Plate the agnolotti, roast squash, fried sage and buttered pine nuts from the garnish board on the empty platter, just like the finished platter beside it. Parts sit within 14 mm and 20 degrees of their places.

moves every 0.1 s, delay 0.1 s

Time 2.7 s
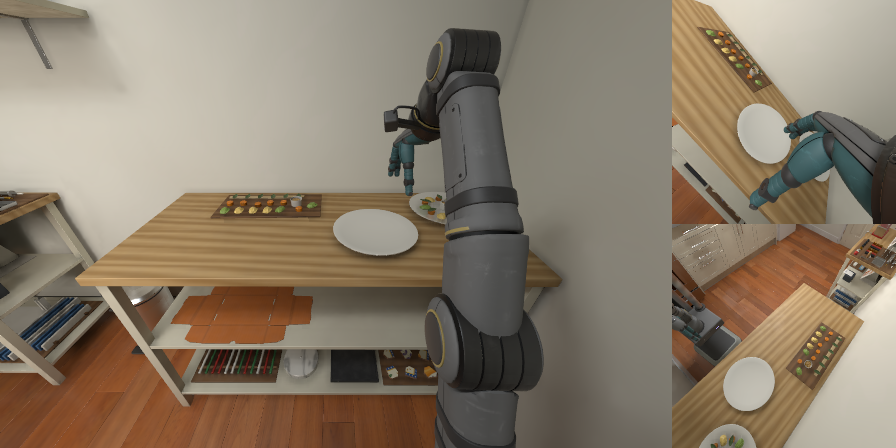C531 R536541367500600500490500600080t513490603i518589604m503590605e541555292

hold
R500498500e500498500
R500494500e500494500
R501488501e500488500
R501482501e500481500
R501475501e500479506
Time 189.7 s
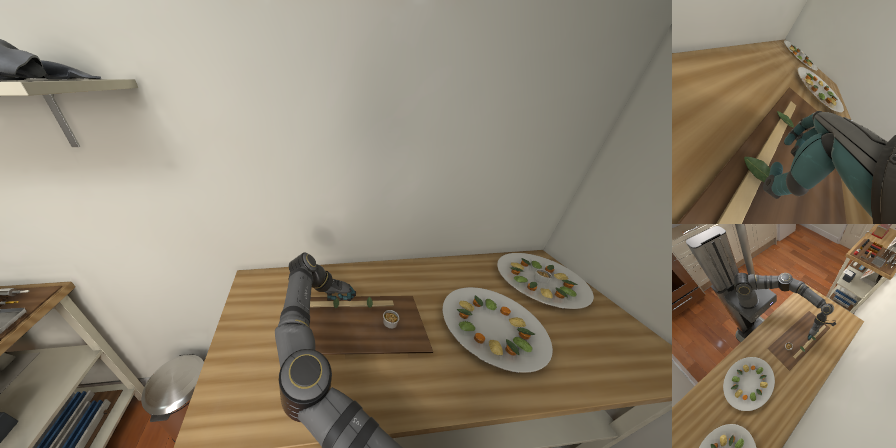C531 R507659395503599514600497498018t513518590i514560592m505536563e491612308

R494507503
hold
hold
hold
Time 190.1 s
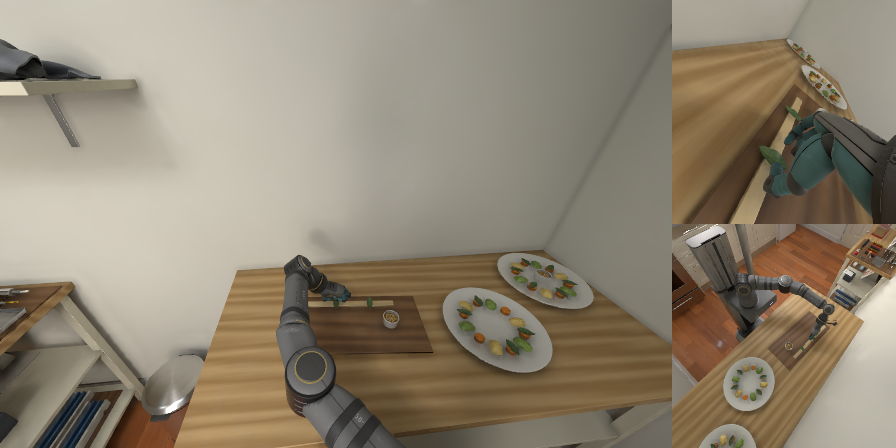C531 R504661396503599515600497498018t513518590i514560592m505536563e493614310

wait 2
R502502500
R502506499
R502509499
R502510499
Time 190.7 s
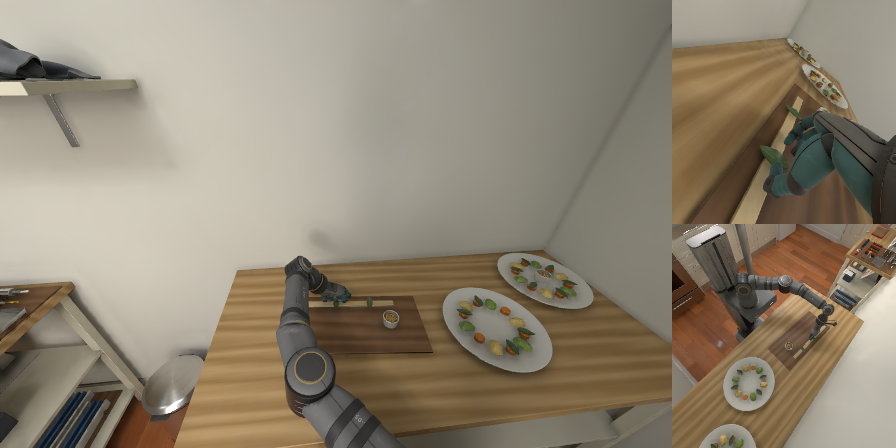C531 R504663396503599515600497498018t513518590i514560592m505536563e493614310

R501508500
R501506500
hold
hold
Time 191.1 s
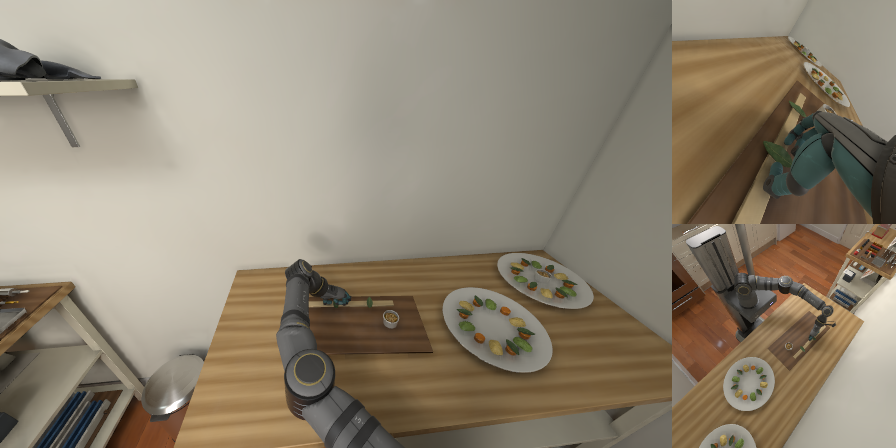C531 R505665395503599515600497498018t513518590i514560592m505536563e493616309

hold
Rt500503500i500497500
R501499501t501505500i501495500
Ri501495500
Ri501495500
Rt500502500i500495500
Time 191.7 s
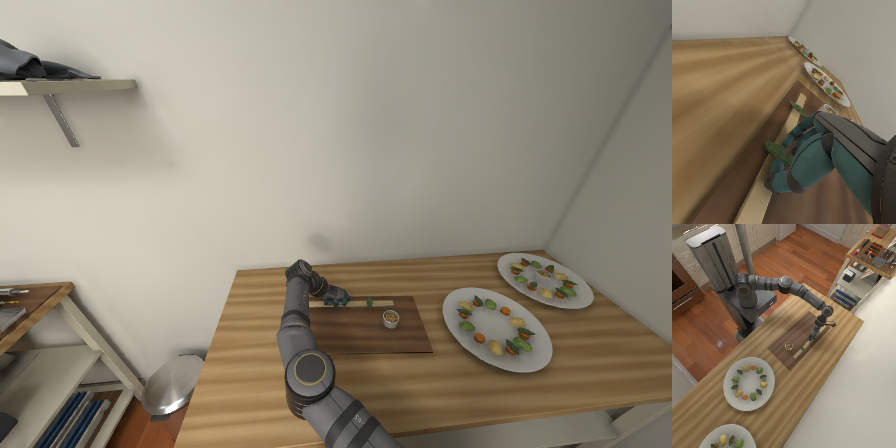C531 R505666396503599515600497498012t514522590i515556592m505536563e493616310

Rt500502500i500495500
Rt500502500i500495500
Rt500499499i500499499
Rt500500499i500499499m500500498
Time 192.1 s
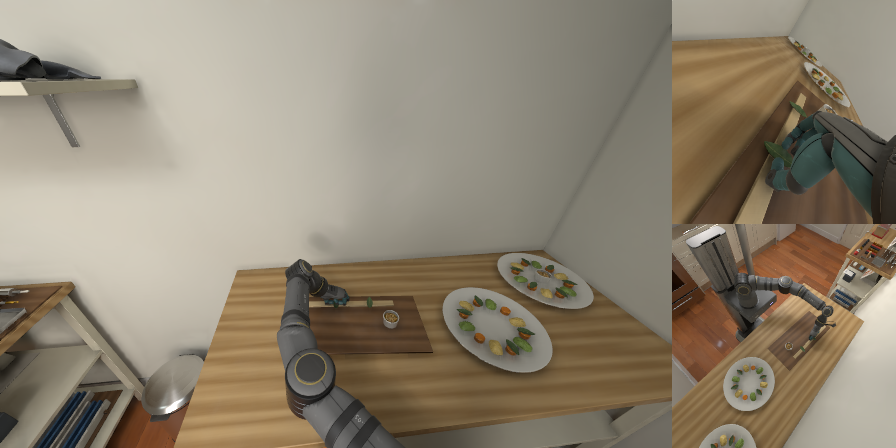C531 R505665396503599515600497498008t514523591i515552592m505536563e493616310

Rt500502499i500497499
Rm500500497
Ri500498499
R501497500m500500498
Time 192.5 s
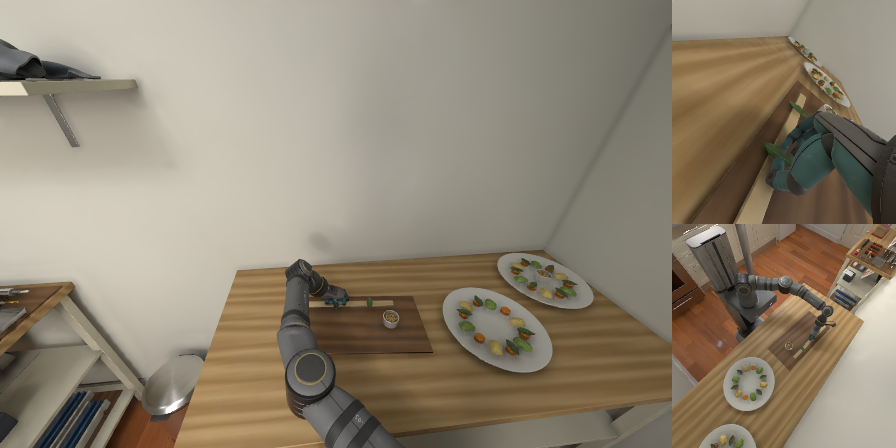C531 R505665396503599515600497498007t514524590i515551592m505536560e493616310

R502493500
R503483500e498497498
R508475498500498500500e494493494
R523473494500492500500e485487483
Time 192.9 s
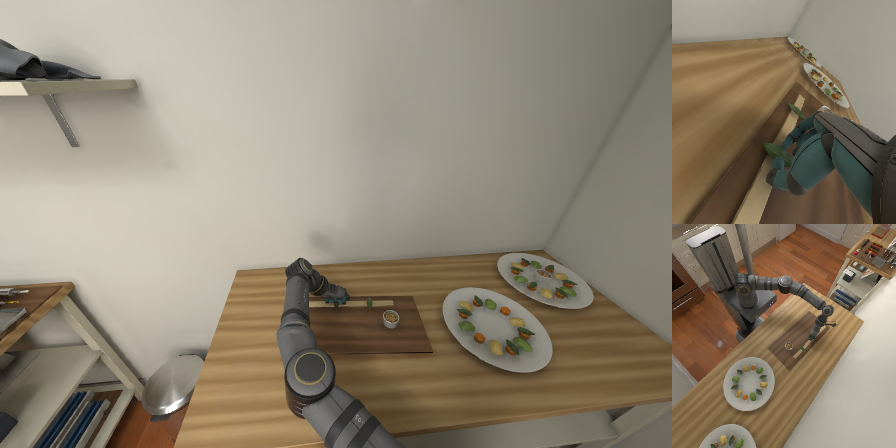C531 R505663396503599515600498498007t514524590i515551591m505536559e493615309

R541477489500485500500e477484469
R556485484499475500500e475480461
R563490482500466500500e480471463
R567496480500459500500e490459470
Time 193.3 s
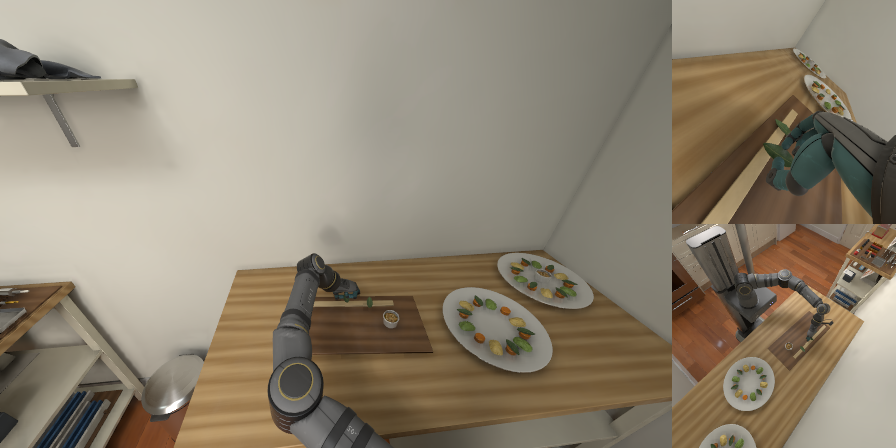C531 R515656393500599515599498513007t514524590i515551591m505536559e487610301

R569499479500456499500
R568501479500457498500
R564502480500460498500
R559502482500463498500
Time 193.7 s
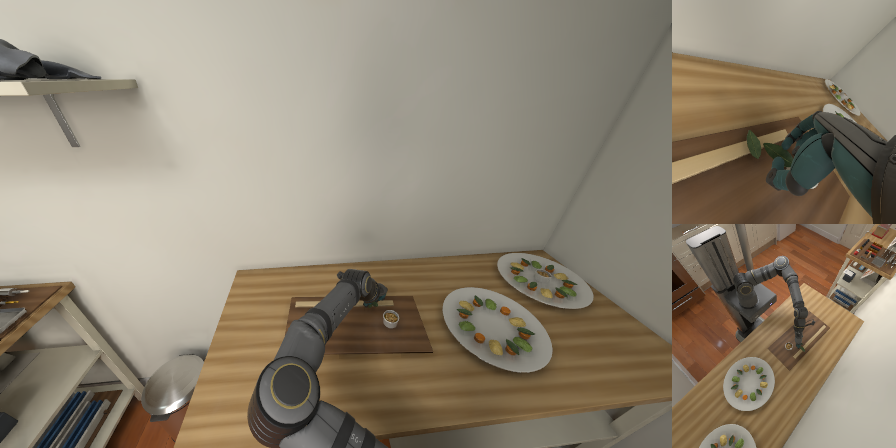C531 R537654387491599513581499558007t514524590i515551591m505536559e488592295

R555501484500465499500e604418510
R552497486501466499500
R555494486501463499500
R560494485502459499500
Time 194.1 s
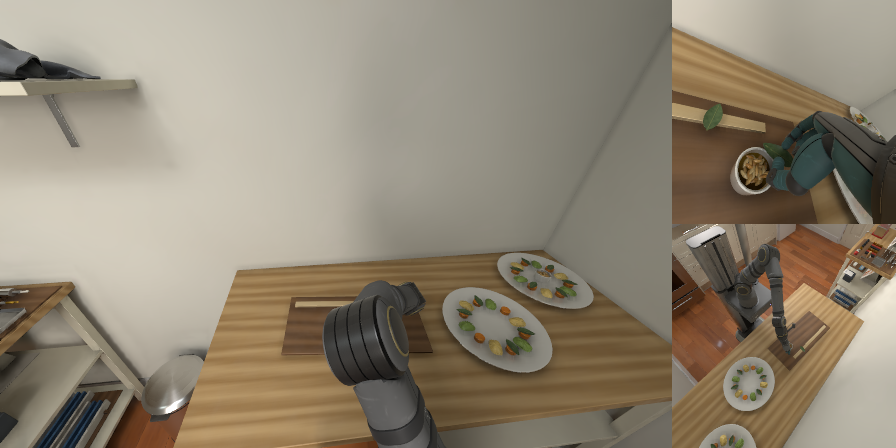C531 R556656381487599508551500586007t514524590i515551591m505536559e518564299

R566496484502456499500
R568498483502454499500
R569499481501454499500
R569500480500454500500
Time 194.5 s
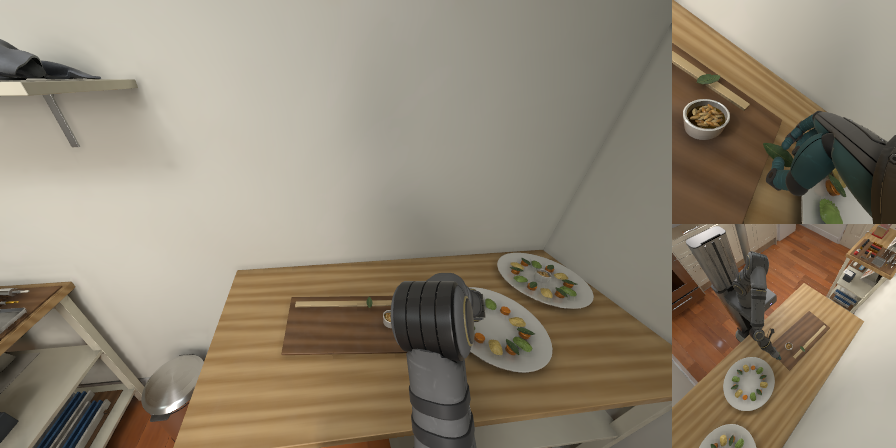C531 R576654376486599503505497600007t514524590i515551591m505536559e537564306

R567502479500458500500e561542529
R564505479499463501500e562546521
R557510481499473501500e555544513
R548516484500482501500
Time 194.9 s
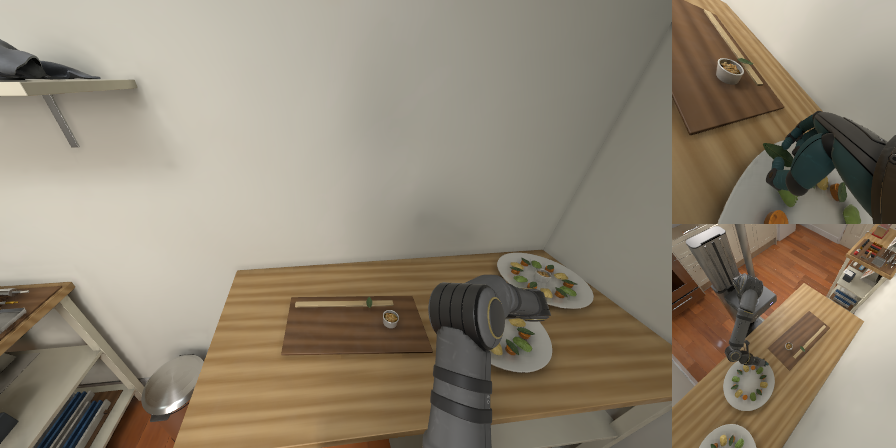C531 R599655369486599496456497590007t514524590i515551591m505536559e556577316

R532518490
R517518495
R506514499
R501510500500500499500
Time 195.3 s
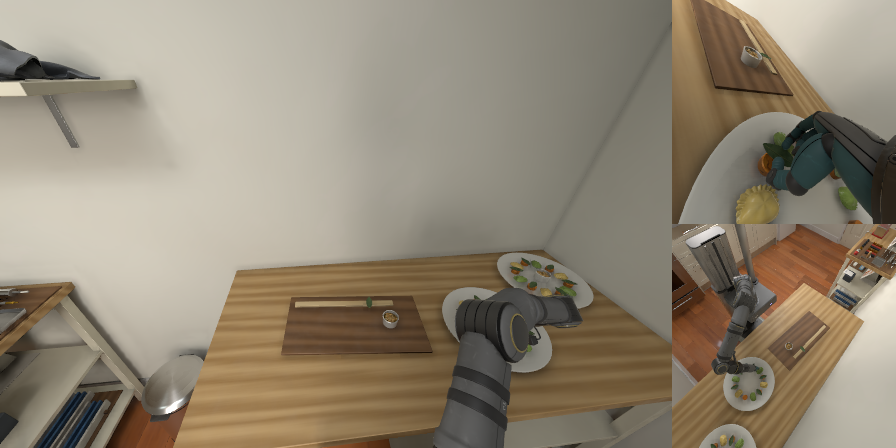C531 R611660365486599494442497582007t514524590i515551591m505536559e569588318

R500506500
hold
hold
hold
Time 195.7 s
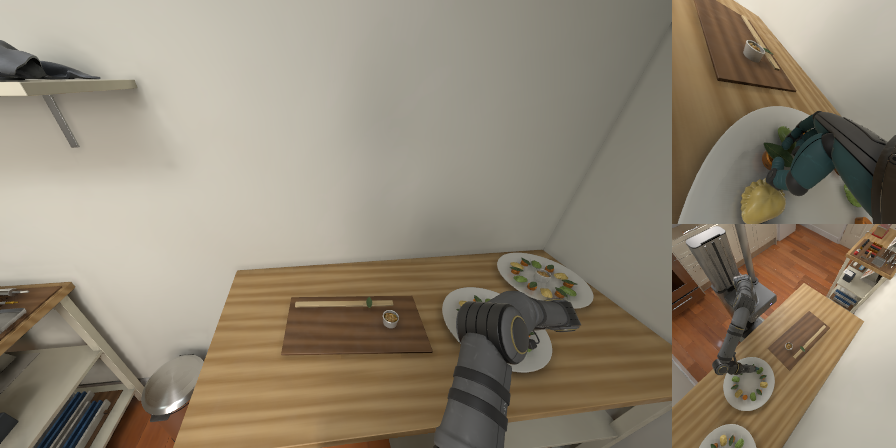C531 R612663365487599494442497582007t514524590i515551591m505536559e570589318

hold
hold
R499500501
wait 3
Ri500498500
R500499500i500499500
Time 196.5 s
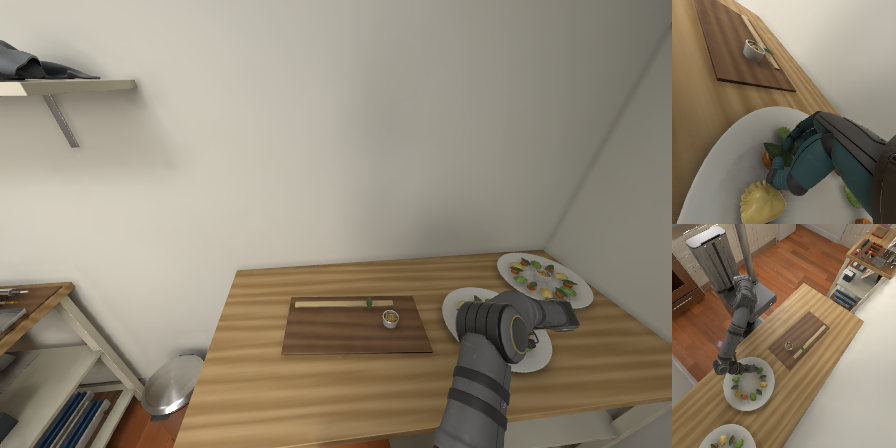C531 R612663365487599494442497582007t514524590i515551591m505536559e570589318

Rt500499500i500501500
R500497500
R500490500t500498500i500502499
R500482500t500497500i500503500
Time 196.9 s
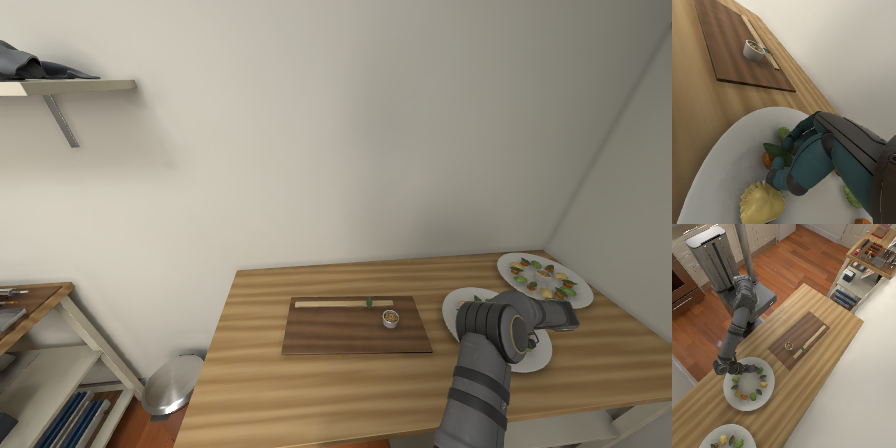C531 R612663365487599494442497582008t514524590i515552592m505536559e570589318

R500478500t499494500i499507500m500500501
R500478500t499497500m500500502
R500484500t500498500m500500503
hold
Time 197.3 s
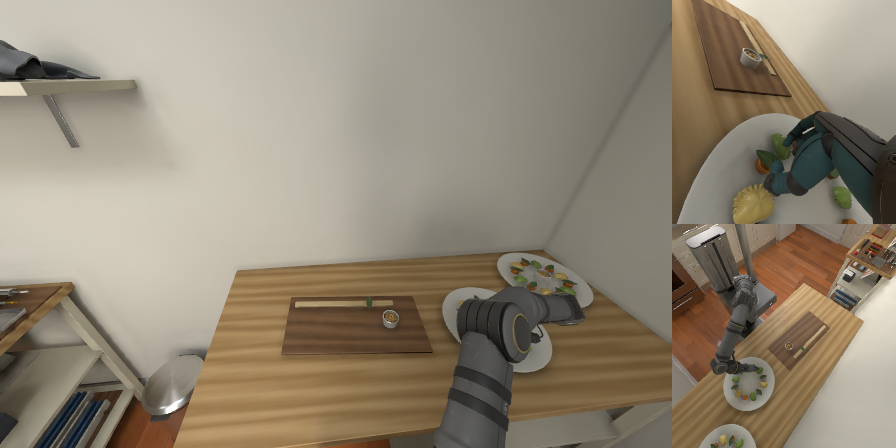C531 R612657365487599494442498582015t514519590i514558591m505536559e569586317

Ri500501500m500500502
hold
hold
B500496500
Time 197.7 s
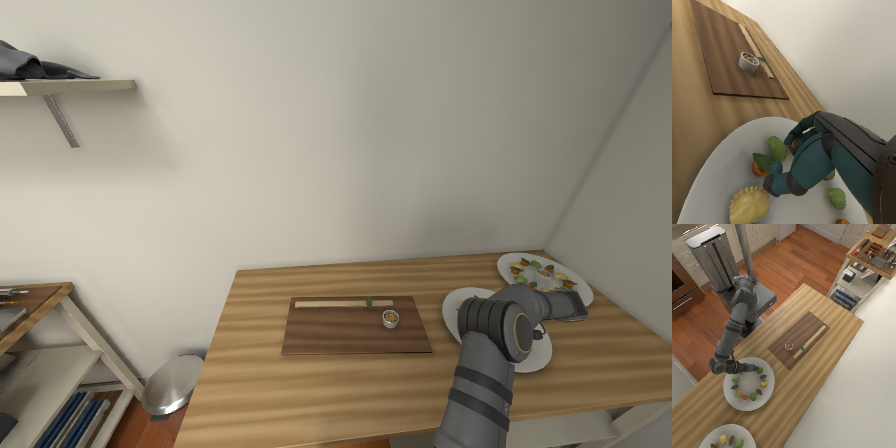C531 R612655365487599494442497582016t514519590i514560591m505536562e569585317

B499486500
B498471500
B496457501
B495447501
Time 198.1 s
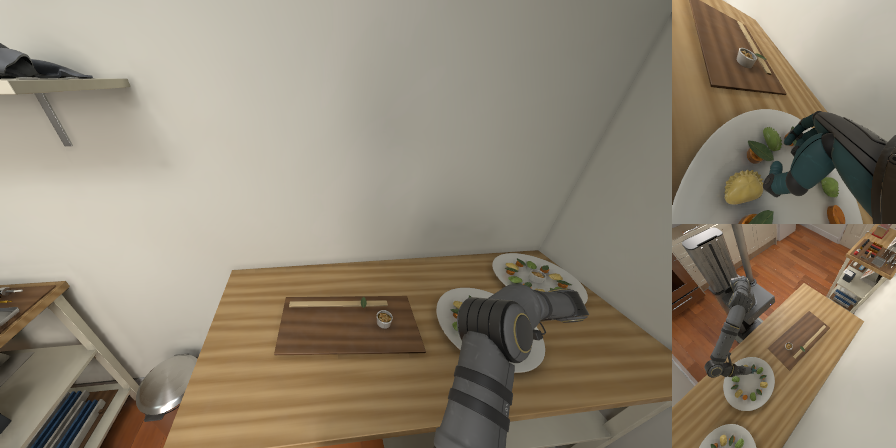C531 R612654365487599494442498582017t514519590i514560591m505536562e567585317

B495442500
B496442500
B496447501
B496456501
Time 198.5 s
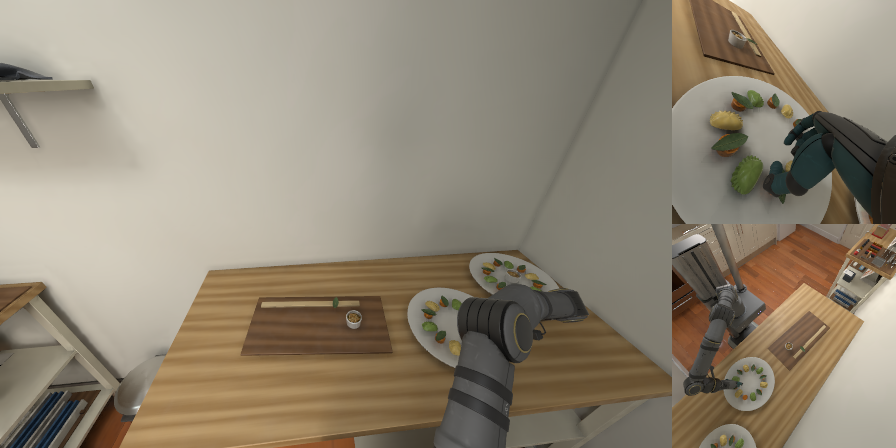C531 R612655365487599494442497582017t514519590i514560591m505536562e565585316

B497469500
B499484500
hold
hold
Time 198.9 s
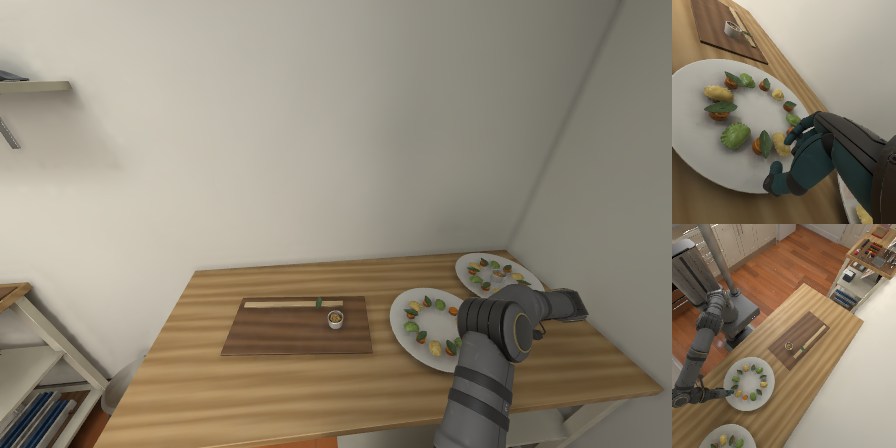C531 R611655365487599494442497582017t514519590i514560591m505536562e568585317

hold
hold
hold
hold
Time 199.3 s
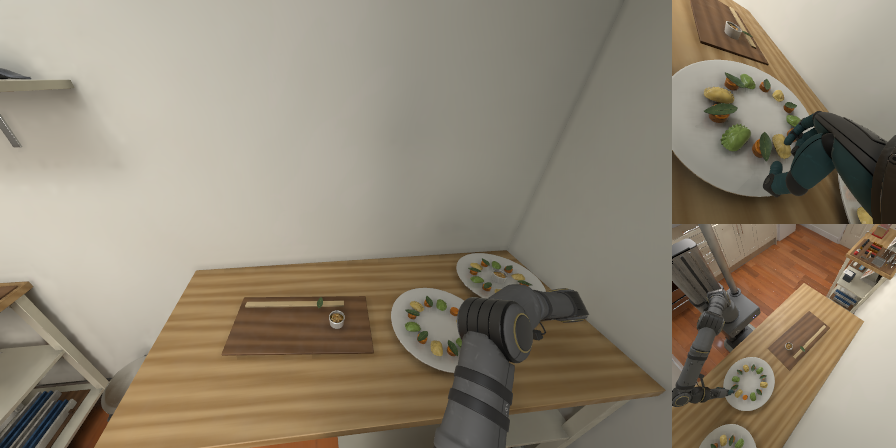C531 R612655365487599494442497582017t514519590i514560591m505536562e569585317

R488500503t500499500i500501500
R474500507500498500500
R453499513500495499500
R438499517501491499500
R426499519501486498500e457480501
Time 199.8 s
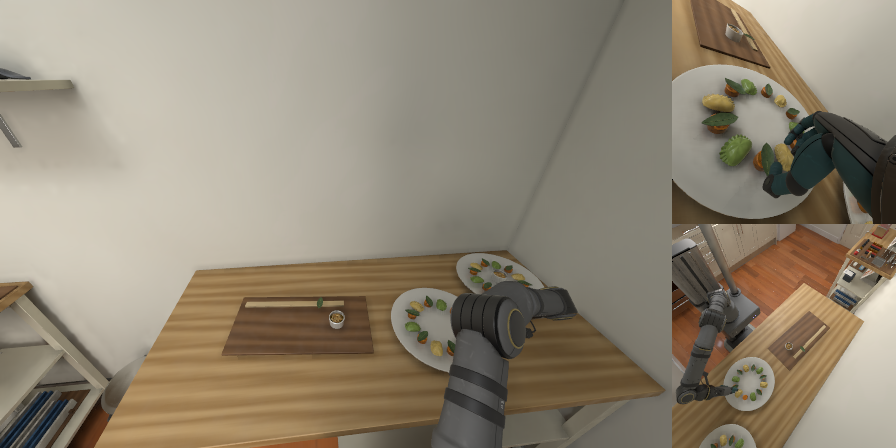C531 R605655367487599494441497581018t514518590i514561591m505536562e564582317

R421499520502483498500e457483500
R418499521502481498500e458486499
R418500521502480498500e462489497
R418500521502480498500e465492497
